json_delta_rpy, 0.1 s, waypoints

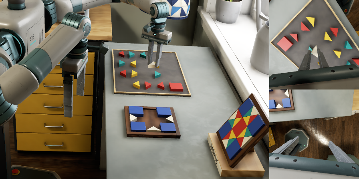R 381 -351 227, 0 0 -100, 0 -100 0, 128. L 565 345 74, 0 0 -100, -94 33 0, 27. Camera 706 -1547 967, -10 87 -48, 98 16 8

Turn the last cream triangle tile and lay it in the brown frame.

{"right": {"position": {"x": -0.2, "y": -0.3, "z": 0.2}, "rotation": {"roll": 0.1, "pitch": -0.1, "yaw": 0.0}}, "left": {"position": {"x": 4.1, "y": -48.5, "z": 1.5}, "rotation": {"roll": -0.3, "pitch": -0.2, "yaw": -7.8}, "grip": 0.17}}
